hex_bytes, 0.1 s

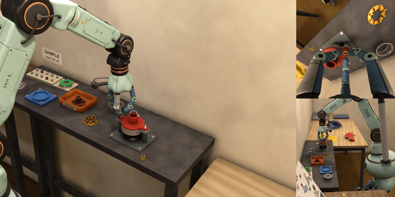R -58 755 1127, 5 100 -3, 20 2 98, 21, tips 0 -18 147, 16 9 146, -16 9 147. Base. Camera 855, 3 53 85, 100 -5 0

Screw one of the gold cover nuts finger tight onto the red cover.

80080080080B7FC52ADB2800800800800800800800800800800800800
